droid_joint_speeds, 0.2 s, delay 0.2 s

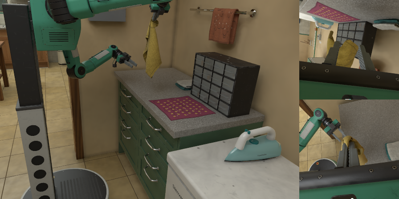R joints 103 22 -94 85 -55 52 -34, 629 90 1415, 0 71 -71, 100 -1 0, 2. L joints 9 -7 34 103 58 -96 104, 558 264 1075, 54 -76 -38, 82 58 0, 41. Torso joints 905. Base. Camera 4 -1299 1485, 38 85 -38, 92 -39 5

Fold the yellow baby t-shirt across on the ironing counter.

[0.00, 0.00, 0.00, 0.00, 0.00, 0.00, 0.00, 1.00, 0.00, 0.00, 0.00, 0.00, 0.00, 0.00, 0.00, 0.63, 0.000, 0.000, 0.000, 0.00]
